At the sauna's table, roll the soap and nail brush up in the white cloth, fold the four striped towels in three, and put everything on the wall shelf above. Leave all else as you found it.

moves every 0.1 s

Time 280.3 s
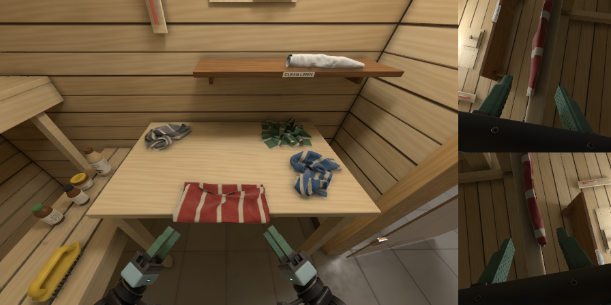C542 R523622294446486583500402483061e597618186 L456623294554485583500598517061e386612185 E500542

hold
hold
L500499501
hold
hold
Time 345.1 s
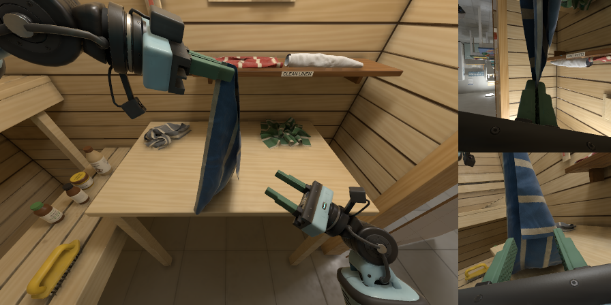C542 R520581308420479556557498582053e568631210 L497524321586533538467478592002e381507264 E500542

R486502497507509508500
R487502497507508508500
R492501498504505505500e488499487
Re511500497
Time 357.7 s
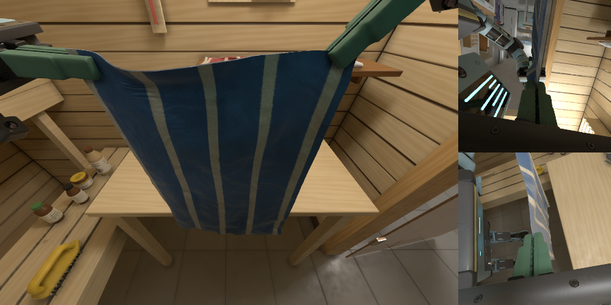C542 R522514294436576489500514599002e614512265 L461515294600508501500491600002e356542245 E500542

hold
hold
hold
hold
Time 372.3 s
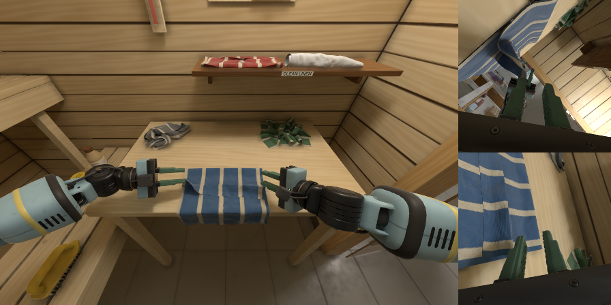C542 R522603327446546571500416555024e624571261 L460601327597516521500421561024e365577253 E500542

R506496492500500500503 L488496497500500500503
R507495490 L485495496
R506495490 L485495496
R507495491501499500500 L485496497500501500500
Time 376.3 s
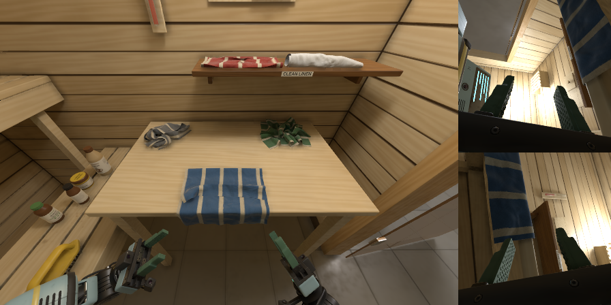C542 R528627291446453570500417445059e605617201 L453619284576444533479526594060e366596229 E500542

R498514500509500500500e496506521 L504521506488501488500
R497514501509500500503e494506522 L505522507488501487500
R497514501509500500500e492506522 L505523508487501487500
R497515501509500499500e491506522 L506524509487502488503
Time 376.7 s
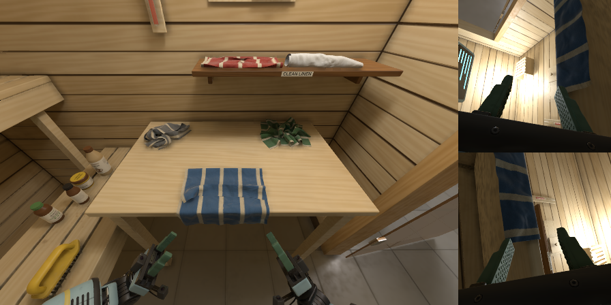C542 R527633291446444563500425434062e602620211 L455629287566438543488547587063e375606230 E500542

R497515501509500499500e489507522 L506524510488501488500
R497515502509500500500e487507523 L506524512488501488500
R497513503508500500500e487506521 L505522511489501489500
R498509503506500500503e490504516 L504517509491501492500
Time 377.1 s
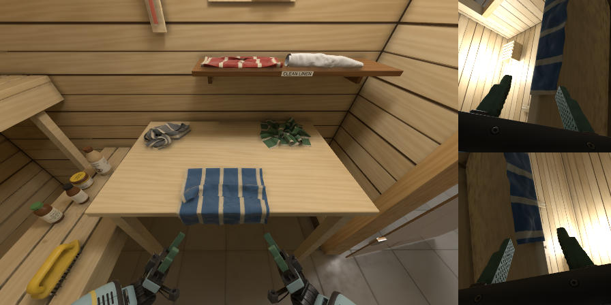C542 R526639292446437555500434425062e597622220 L457638292556435552499562579063e386615231 E500542

R498505501e494502509 L502510505495500495500
R499502500501500500500
hold
hold
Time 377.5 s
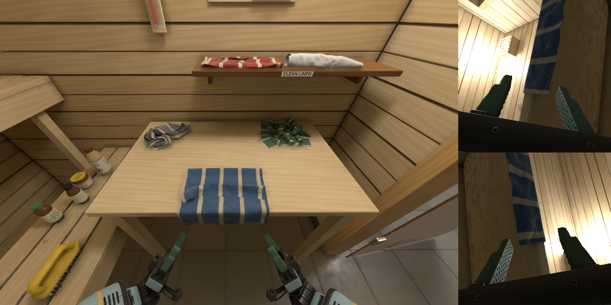C542 R526640292446435554500436423065e596623223 L457640293554435554500564577063e389617232 E500542

hold
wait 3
R498499510e499499510 L504499512
R495498520e497499520 L507498523
R494496522e497497523 L508496526500501501500
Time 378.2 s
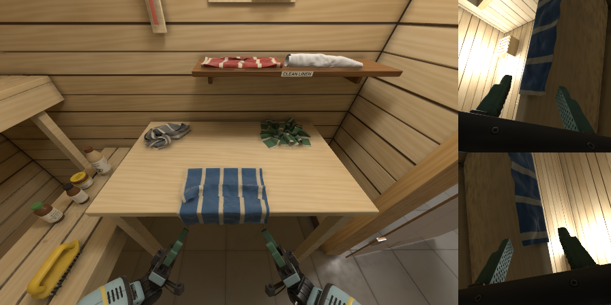C542 R525639297446435554500436423065e595623227 L459640297554435554500564577063e391617234 E500542

R494495518500500500497e499496519 L507495521499501501500
R495492513e501496513 L506492515
R496490510500500499497e503497506 L505490510500500500496
R497487508 L504487508
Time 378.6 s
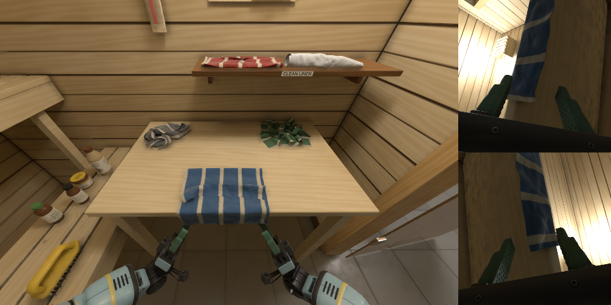C542 R523636303446436554500436423060e595621233 L461636304555436554500564577059e392617238 E500542

R497486506500500500487 L503485506500500500488
R497488503 L502488503
R498493501499500500479 L502493499499500500479
R498497500498500500500 L502497496498500500500
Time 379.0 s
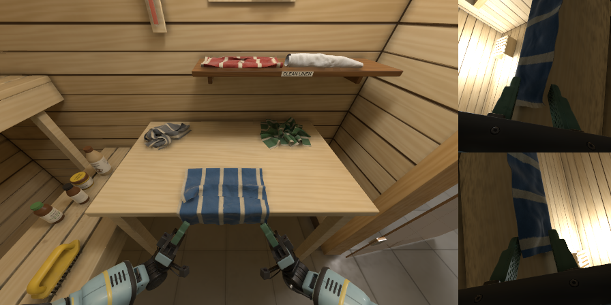C542 R522632304446436554500435424033e597620233 L463632306555436554500565576033e389615238 E500542

R499499499498500500467 L501499494498500500467
R500501498497500500500 L500502494497500500500
R500503497497500500500 L500503495497500500500
R500503497498500500500 L500502497498500500500
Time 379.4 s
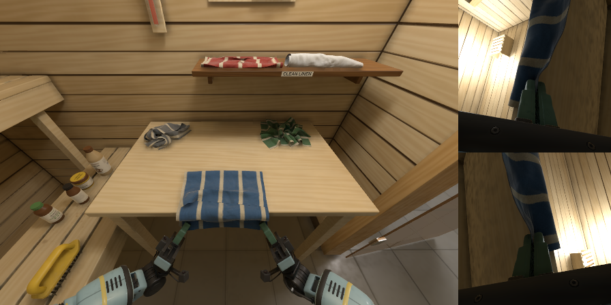C542 R521632304446438557500432426002e598620231 L463632304555438557500568574002e388615236 E500542

R500501499
hold
hold
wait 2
B491500500
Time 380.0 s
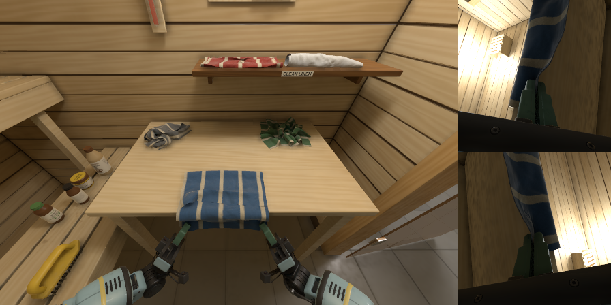C542 R521632303445439557500432427002e598620231 L463632303555439557500568573002e388615236 E500542

B477499500
B466499500
B467499499
B479499499
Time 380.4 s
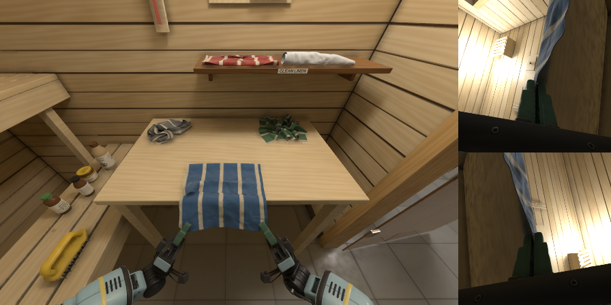C542 R521632304446438557500432427002e598620232 L463632304555439557500568573002e387615237 E500542

hold
hold
hold
hold
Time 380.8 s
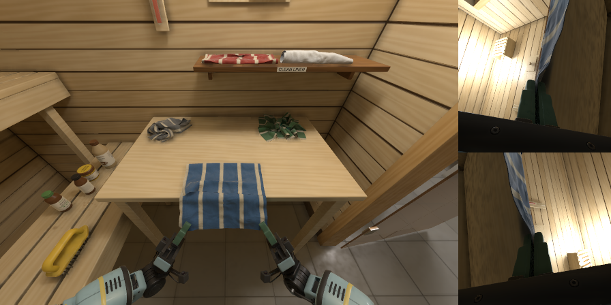C542 R521632303445439557500432427002e598620231 L463632303555439557500568573002e388615235 E500542

hold
hold
R500500500 L500500500
R500497499497500500500 L499497499497500500500
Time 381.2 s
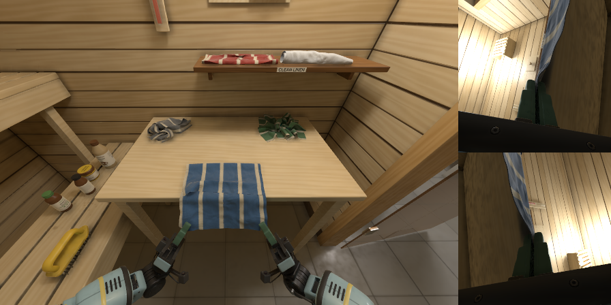C542 R521632303446439557500432427002e598620231 L463632303555439557500568573002e388615236 E500542

R500494497493500500500 L498494497493500500500
R500491495490500500500 L497491494490500500500
R500488494487500500500 L497489493487500500500
R500487493485500500500 L497487494486500500500
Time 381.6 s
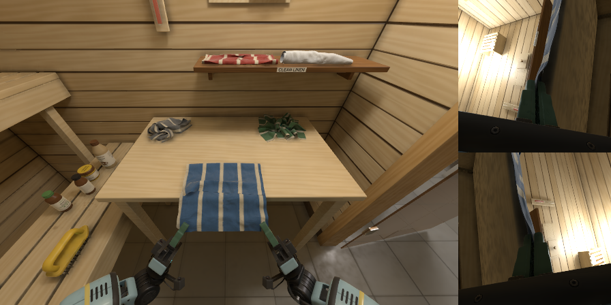C542 R521628302446448565500422437002e604617226 L462628301555448565500578563002e381611231 E500542

R500486493485500500500 L498486493485500500500
R500486493486500501500 L498486494485499500500
R500486494486500501500 L499487494486500500500
R500487494486500500500 L499487494486500500500
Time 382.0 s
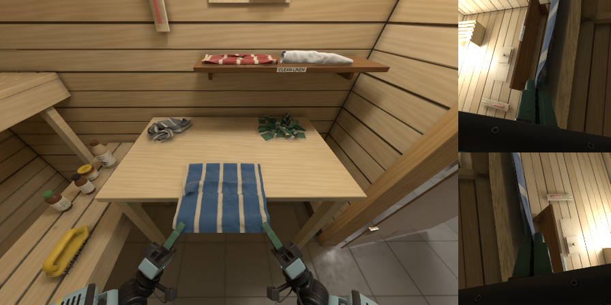C542 R521622299446463575500410456002e611614218 L461622299555463575500590544002e372605225 E500542

R500487495485500500500 L499486494486500500500
R500486495485500500500 L500486495485500500500
R500486494486500500500e505495481 L500486495485500500500e487485495
R500487495486500501500 L500487495486500500500
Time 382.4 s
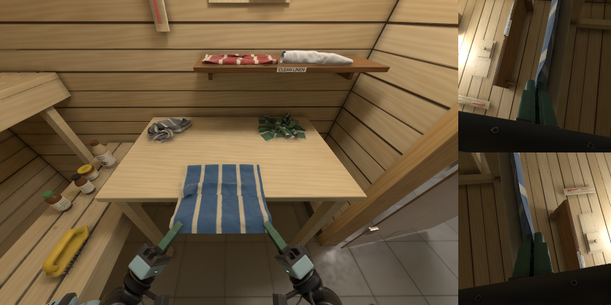C542 R521616297446480582499403476002e614611210 L461616297555481581500597523002e366598222 E500542

R499487496487500501500 L500487496487500500500
R491483496491498503500e508493513 L500490497490500499500
R488485496495497503500e521481547 L500494497494500499500
R498495499496499500500e527469560 L500496499496500500500
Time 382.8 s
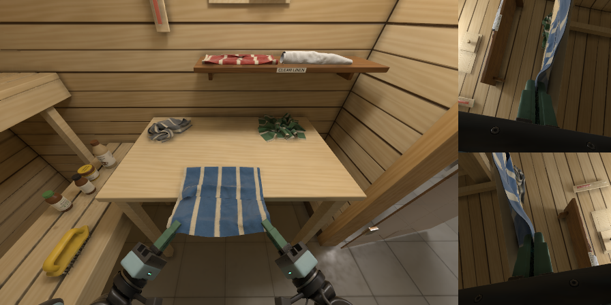C542 R518610295444490582503401490002e618608215 L461612295555493583500600509002e363594221 E500542

R510503501495502497500e524467548 L500497500496500500500
R510504501e513480524 L500498500
Re504494507
hold
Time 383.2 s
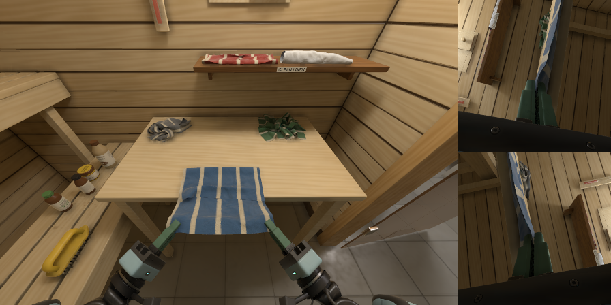C542 R521611295445496584500400495002e624599228 L461611295555495584500600505002e362593221 E500542

hold
hold
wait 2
Le502503493
Le505509483
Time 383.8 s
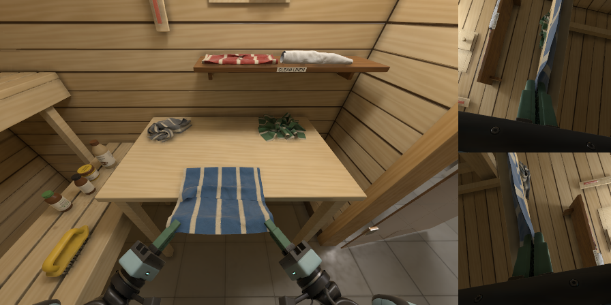C542 R521611295445495584500400495002e624599228 L461611295555495584500600505002e363593220 E500542

Le507513477
L500500499e509514475
Le511515474
Le514515472
